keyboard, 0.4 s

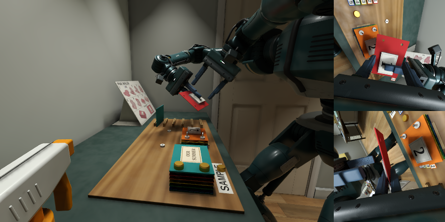R 114 69 588, 68 62 -39, -53 79 31, 8. L 126 35 541, -53 79 31, -68 -61 39, 67. Base. Camera 887, 0 21 98, 100 0 0

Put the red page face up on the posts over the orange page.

R> x8 L> a16 f24 w9
